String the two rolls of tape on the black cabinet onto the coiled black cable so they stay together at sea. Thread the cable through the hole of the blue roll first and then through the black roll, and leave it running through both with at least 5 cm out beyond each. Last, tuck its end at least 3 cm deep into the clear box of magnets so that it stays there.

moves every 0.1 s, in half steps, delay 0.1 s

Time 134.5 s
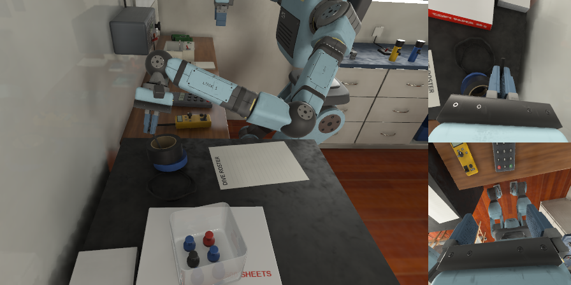C537 R508569547500600500494500600094e498524647 L461607396488583446401484496005e562597407

L499494488501492502540
L500498497501496502540
L500500500500500500539
L500500500
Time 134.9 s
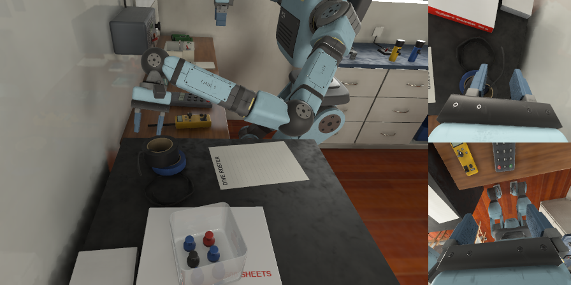C537 R508569547500600500494500600094e498524647 L461605394490584447402483490053e560597408

hold
hold
hold
hold
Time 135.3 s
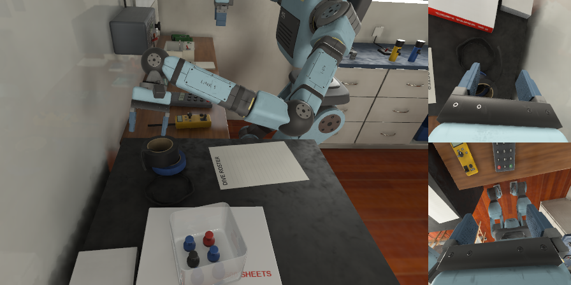C537 R508569547500600500494500600094e498524647 L461605394490584446402483491070e560596407

hold
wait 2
L502496513
L502492528
L506496547503504500500
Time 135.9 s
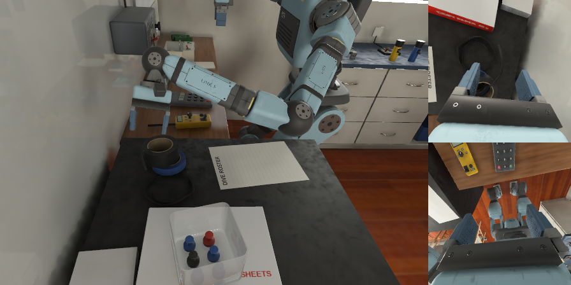C537 R508569547500600500494500600094e498524647 L461605396490584446402483491070e560597408

L510506564507510500500
L517528566514518500500e522520500
L521544558517524500500
L518542543514522500500
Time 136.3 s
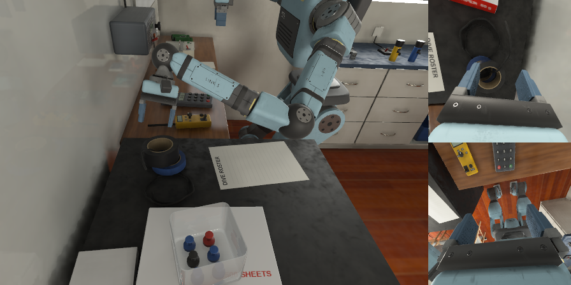C537 R508569547500600500494500600094e498524647 L464608409485588454401483500070e562600408

L512528528512514499500
L505514514507508500500
hold
L500500500500500500500
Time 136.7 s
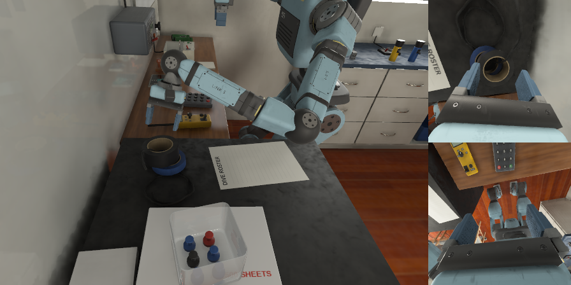C537 R508569547500600500494500600094e498524647 L466613414481590462402483508070e567603408

hold
L499500498500500500493
L493508493495502496500
L484516487490504492483
L473526479486508490500
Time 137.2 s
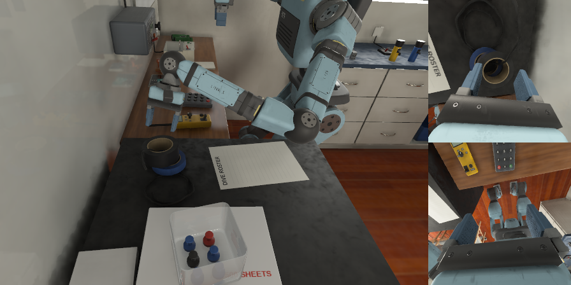C537 R508569547500600500494500600094e498524647 L465615413482590459402485510052e566603408

L466532472482510488485
L464536469478512486500
L467536470478512486500
L478532476487508492500
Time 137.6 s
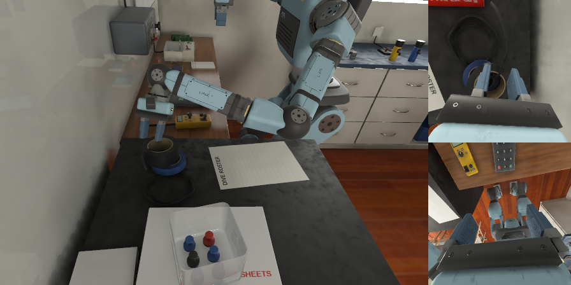C537 R508569547500600500494500600094e498524647 L458622407487585448402497519034e561602410

L488528479
L496522483
L498518490500500500500
L498510494
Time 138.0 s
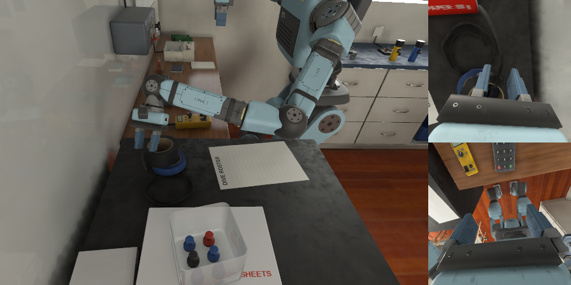C537 R508569547500600500494500600094e498524647 L455628403488583445402500521034e559603412

hold
hold
L500500500500500500466
hold
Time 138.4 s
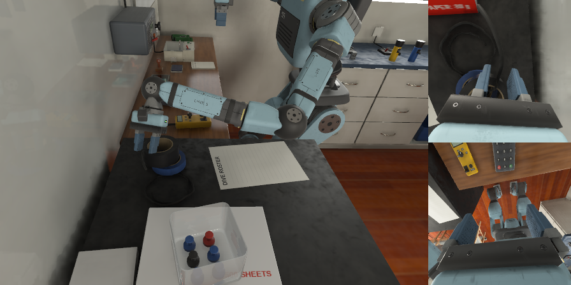C537 R508569547500600500494500600094e498524647 L455628402488583445402500521034e559603412

L500500500
hold
hold
hold
hold
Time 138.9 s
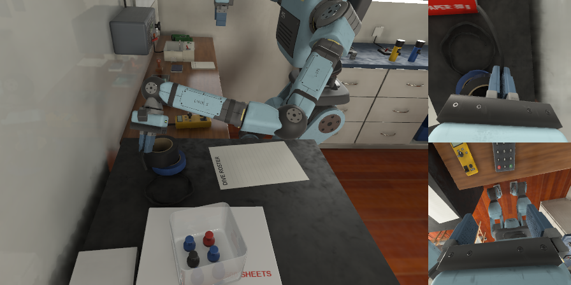C537 R508569547500600500494500600094e498524647 L455629402488583445402500521005e559603412

hold
L500488493
L501476484
L503464476
L501454470e501474484
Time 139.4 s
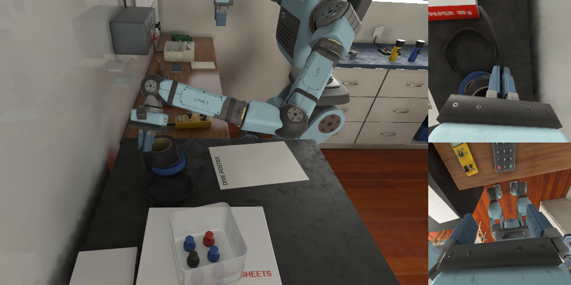C537 R508569547500600500494500600094e498524647 L455625400488583445402500521005e559602411

L503450466
L506452464501498502500
L510456459506490505500
L515460455512480511500
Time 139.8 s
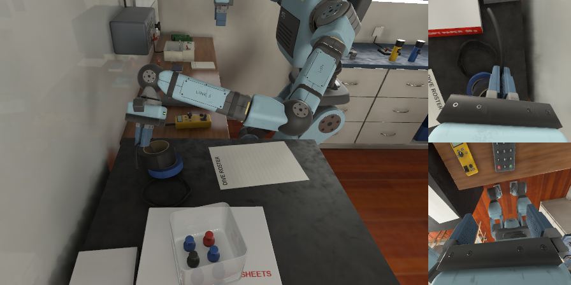C537 R508569547500600500494500600094e498524647 L456615392488583446402499520005e559597408

L522466451518474515500
L524468447521472517500
L524470447521472517500
L525470448521472517500
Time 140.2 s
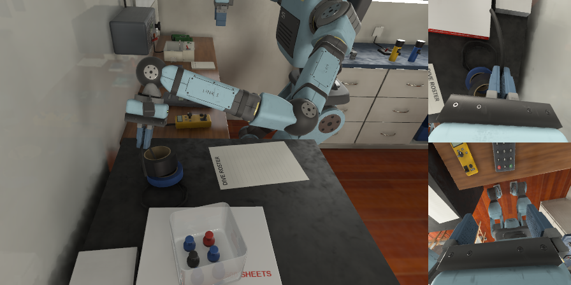C537 R508569547500600500494500600094e498524647 L461607381488589456401486499005e562594405

L525468448521472517500e517486486
L524468447521472517500e514484485
L522468448520472518500
L522468448520470518500
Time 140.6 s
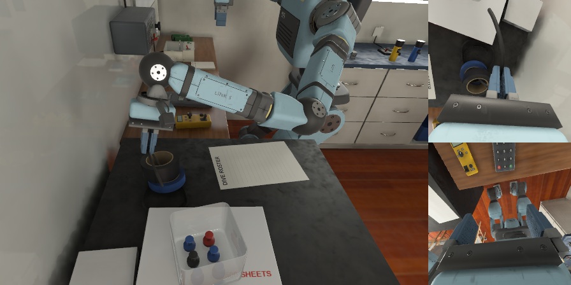C537 R508569547500600500494500600094e498524647 L466600369484594469407476474005e565591402

L524470447521470517500
L524470447521472517500
L525472446520472518500
L527478447523470518500
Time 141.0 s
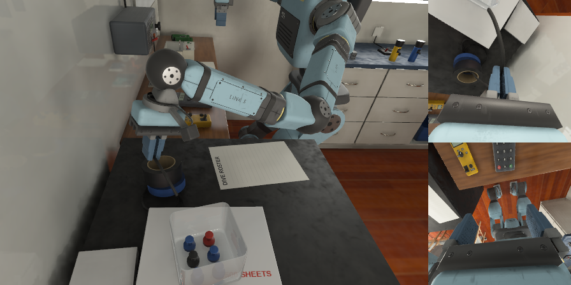C537 R508569547500600500494500600094e498524647 L471594357478595480419471449005e567589401

L528482449527464521500
L529486451529460524500
L532490451530458525500
L532494448529458524500
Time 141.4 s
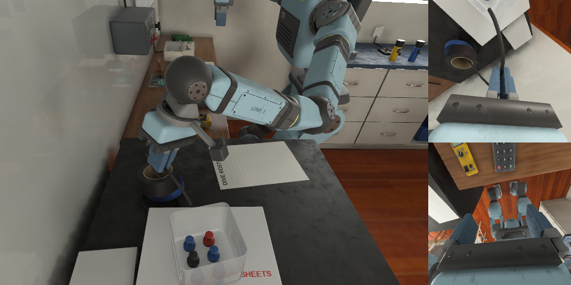C537 R508569547500600500494500600094e498524647 L478590345465594493442473423005e569589399

L532494448529458524500
L531496449530458525500e518504495
L531496449530460525500
L531494449529460524500
